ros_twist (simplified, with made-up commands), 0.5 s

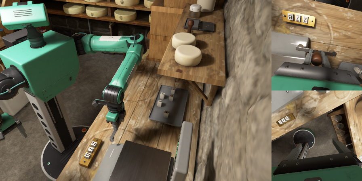R 376 -407 293, 0 0 -100, 0 -100 0, 110. L 571 -25 149, 0 1 -100, -26 97 1, 29. Base. Camera 985 -477 908, -42 63 -66, 83 55 0

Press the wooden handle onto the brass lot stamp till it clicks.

right_twist: {linear: {x: 0.000, y: 0.000, z: 0.000}, angular: {x: 0.00, y: 0.00, z: 0.00}}
right_gripper: {position: 0.110}
left_twist: {linear: {x: -0.107, y: -0.215, z: -0.101}, angular: {x: -0.01, y: 0.01, z: 0.00}}
left_gripper: {position: 0.000}
cmd_vel: {linear: {x: 0.000, y: 0.000}, angular: {z: 0.000}}
